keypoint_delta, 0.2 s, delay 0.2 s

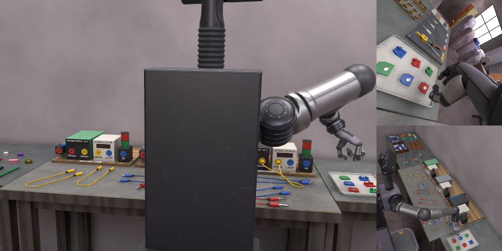R 561 367 1290, 0 100 0, 90 0 -43, 8, tips 15 25 90, 15 54 92, 5 36 62, -8 33 55. Base. Camera 469, 0 19 98, 100 -1 0

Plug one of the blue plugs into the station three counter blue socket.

R419506506495496533482501504t500500500i500499500m500500500r500500500 B500500500
